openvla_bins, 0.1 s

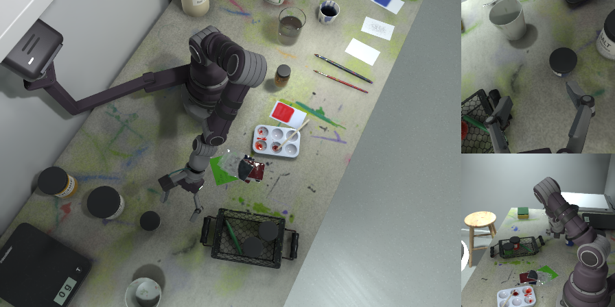R -122 129 824, -37 77 53, -84 -51 16, 73. Camera 913, 1 -30 -95

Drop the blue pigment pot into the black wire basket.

117 129 130 130 129 132 204
